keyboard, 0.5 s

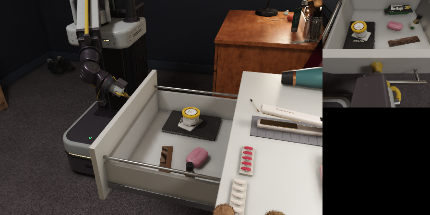R -123 547 945, 83 50 -26, -18 -20 -96, 40. Camera 687, -2 53 85, 100 4 0

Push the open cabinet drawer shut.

> d79 s25
